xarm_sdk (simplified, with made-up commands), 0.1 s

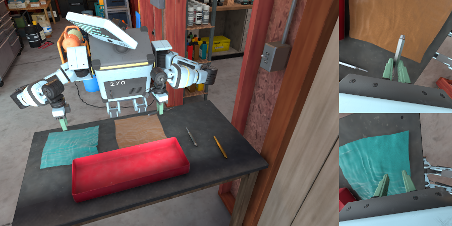R 404 -345 80, 0 -1 -100, -100 -1 0, 36. L 425 143 89, 0 0 -100, -98 -17 0, 14. Base. Camera 1428 -81 782, -79 22 -57, 27 96 0
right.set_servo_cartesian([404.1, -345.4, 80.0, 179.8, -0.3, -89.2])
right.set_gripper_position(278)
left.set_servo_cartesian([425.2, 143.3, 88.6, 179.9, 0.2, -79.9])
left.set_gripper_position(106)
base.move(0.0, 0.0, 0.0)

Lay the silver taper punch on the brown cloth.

right.set_servo_cartesian([404.0, -345.4, 80.0, 179.8, -0.3, -89.2])
left.set_servo_cartesian([470.9, 93.7, 88.8, 180.4, -0.3, -84.4])
left.set_gripper_position(0)
base.move(0.0, 0.2, 0.0)
